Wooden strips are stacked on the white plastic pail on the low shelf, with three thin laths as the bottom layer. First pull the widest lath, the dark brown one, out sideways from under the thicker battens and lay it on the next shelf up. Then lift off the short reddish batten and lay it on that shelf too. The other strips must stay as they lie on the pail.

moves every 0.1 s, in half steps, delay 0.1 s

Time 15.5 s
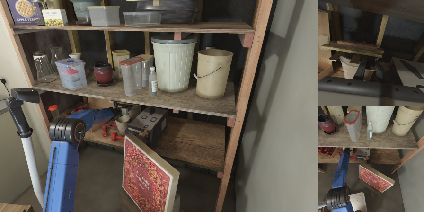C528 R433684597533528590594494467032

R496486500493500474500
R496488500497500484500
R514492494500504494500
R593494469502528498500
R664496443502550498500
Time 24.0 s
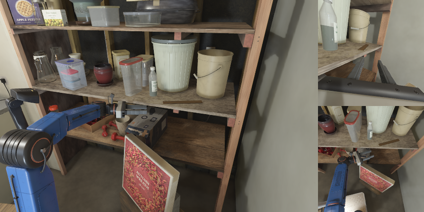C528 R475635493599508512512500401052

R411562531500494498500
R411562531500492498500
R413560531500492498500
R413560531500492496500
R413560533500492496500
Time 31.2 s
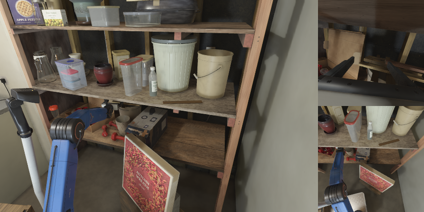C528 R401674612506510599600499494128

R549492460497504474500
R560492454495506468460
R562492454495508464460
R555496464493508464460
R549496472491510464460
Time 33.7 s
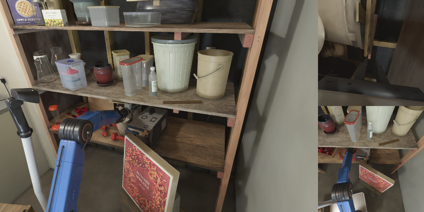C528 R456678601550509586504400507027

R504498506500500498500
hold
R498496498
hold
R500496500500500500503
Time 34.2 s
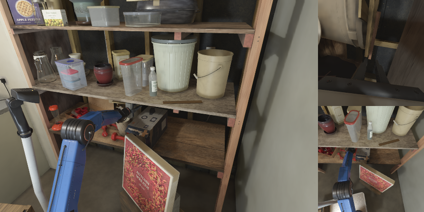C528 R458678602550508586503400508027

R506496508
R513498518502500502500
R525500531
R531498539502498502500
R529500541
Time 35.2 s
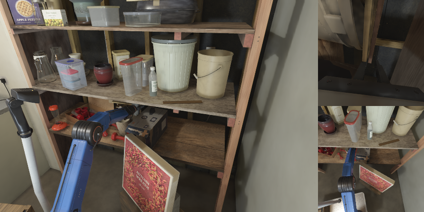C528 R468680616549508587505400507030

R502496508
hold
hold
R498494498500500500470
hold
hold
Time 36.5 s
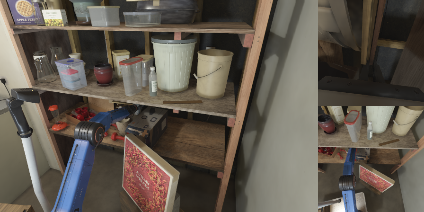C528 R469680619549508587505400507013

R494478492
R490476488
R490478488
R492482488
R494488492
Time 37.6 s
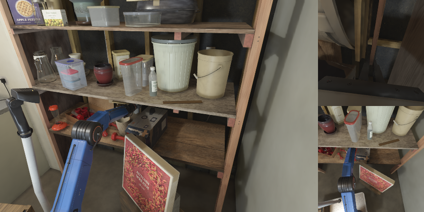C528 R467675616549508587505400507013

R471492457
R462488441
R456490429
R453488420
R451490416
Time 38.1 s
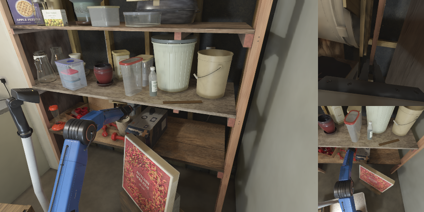C528 R458674601549508587505400506013

R449488410
R449488406
R449488404
R447488404
R447488402
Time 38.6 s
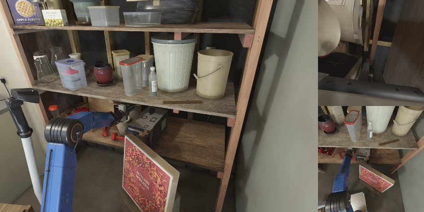C528 R447673580549508587505400506013

R447488400
R449486402
R451480402500502500500
R455472402500504500500
R457466405500506500500
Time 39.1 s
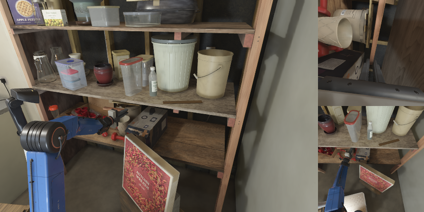C528 R434670555550508586505400506013

R463458405500508500500
R467450405500508500500
R469444407500510500500
R469440413500510500500
R468432425500512498500
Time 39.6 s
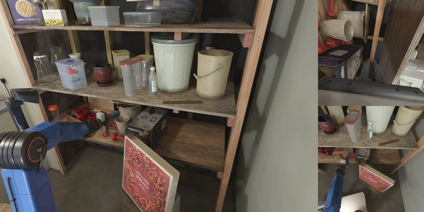C528 R425660530555507583505400506013

R468422437502512498500
R466412453502512500500
R467404467502512500500
R472404485502514498500
R480410501502518496500
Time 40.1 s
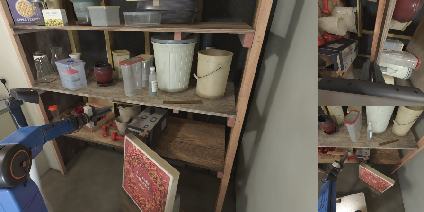C528 R416637514564506576505400504013

R489426518502522496500
R497444530504526496500
R505466540504530496500
R509482544504532496500
R509496536504528496500
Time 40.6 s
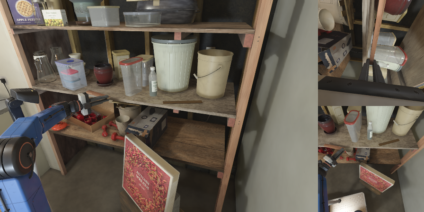C528 R415623521580504560503400502013

R505502524504524496500
R504502514504516496500
R502500508502510498500
R500498502
hold
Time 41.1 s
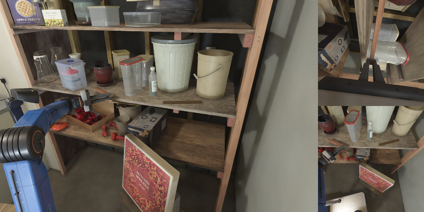C528 R417624526588501547501400499013

hold
hold
R500500502500502498500
R502506506
R502512510
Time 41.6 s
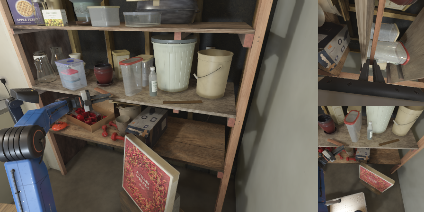C528 R417625527589500546501400499013

R502514508
R500512504
R498508500500500498517
hold
R498498498500500500500
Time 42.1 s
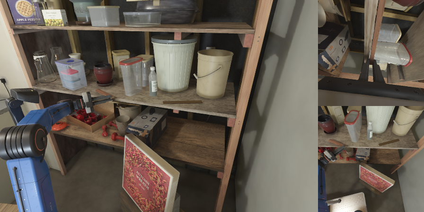C528 R418628528589499546499400499013

R498494498
hold
hold
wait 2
R488496494
R478496487
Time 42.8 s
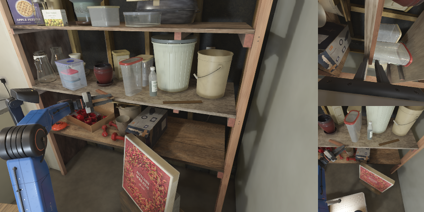C528 R417628528589500546500400499030

R465494481
R459490479
R463478483
R480470489
R500470500
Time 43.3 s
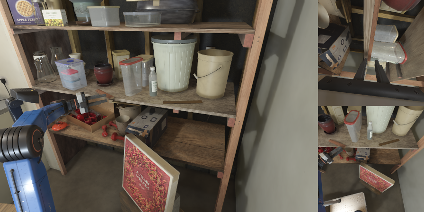C528 R409625524589500546500400499030

R516478509
R523488517
R525494521
R525496523
R523498525
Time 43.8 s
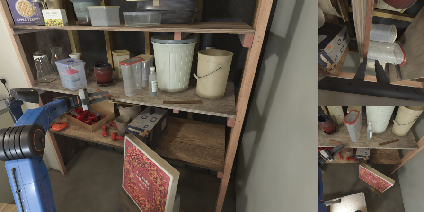C528 R415622528589500546500400499030

R519498523
R517496519
R510496510
R502498504
hold
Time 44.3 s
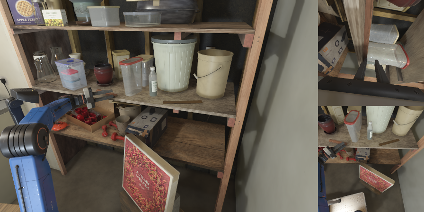C528 R419623533589499546500400499029

hold
R493496484
R487494466
R478490437
R471488417
R467488405
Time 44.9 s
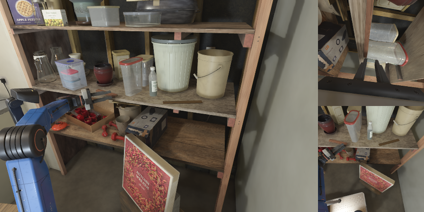C528 R416622524589499546500400499030

R467488409
R476490429
R483494457
R493498482
hold
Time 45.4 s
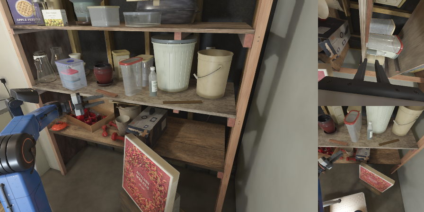C528 R410621507589499546500400499030

hold
R498496500
hold
hold
hold
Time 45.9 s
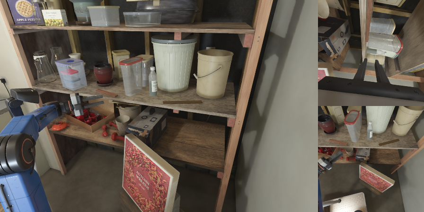C528 R410621506589500546500400499030

hold
hold
hold
hold
hold
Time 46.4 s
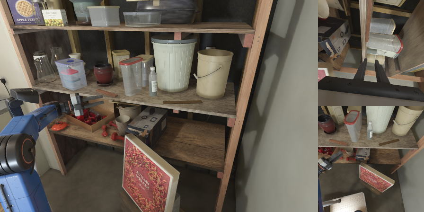C528 R410621506589500546500400499030

done
